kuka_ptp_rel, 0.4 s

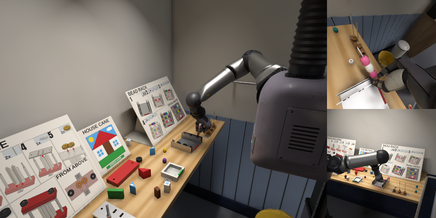R joints 132 72 20 121 77 84 36, 351 -359 75, 41 -24 -88, -89 -32 -33, 1, tips 13 29 104, 13 47 105, 5 38 53, -8 36 48. Torso joints 791. Base. Camera 148 480 522, 40 -84 -36, -91 -42 -2

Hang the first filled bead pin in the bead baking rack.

PTP_REL {A1 -3.57, A2 -1.03, A3 5.16, A4 -7.99, A5 17.41, A6 -3.28, A7 -5.83}
GRIP(0.0)
